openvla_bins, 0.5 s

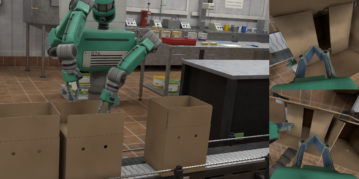R -278 35 1708, 11 94 31, -90 23 -37, 0. L -162 135 1818, -35 93 8, -84 -27 -47, 0. Camera 887, 7 -97 -23

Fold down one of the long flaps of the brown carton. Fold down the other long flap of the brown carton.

156 154 94 128 128 128 0 112 57 172 128 128 128 0
